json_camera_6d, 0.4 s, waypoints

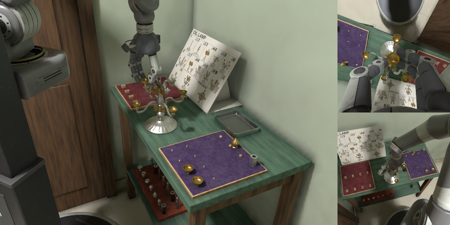R -83 -135 1161, 0 86 51, -67 -38 64, 21, tips 0 -25 176, 30 16 178, 0 19 178, -30 110 167. Base. Camera 712, -1 -86 -51
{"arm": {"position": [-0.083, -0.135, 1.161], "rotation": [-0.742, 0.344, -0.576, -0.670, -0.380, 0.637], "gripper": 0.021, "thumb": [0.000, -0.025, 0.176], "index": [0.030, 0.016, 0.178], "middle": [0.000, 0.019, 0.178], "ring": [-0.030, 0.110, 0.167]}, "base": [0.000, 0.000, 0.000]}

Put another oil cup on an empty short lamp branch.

{"arm": {"position": [-0.084, -0.133, 1.161], "rotation": [-0.741, 0.344, -0.576, -0.671, -0.379, 0.637], "gripper": 0.006, "thumb": [0.000, -0.023, 0.176], "index": [0.030, 0.014, 0.177], "middle": [0.000, 0.017, 0.177], "ring": [-0.030, 0.110, 0.167]}, "base": [0.000, 0.000, 0.000]}
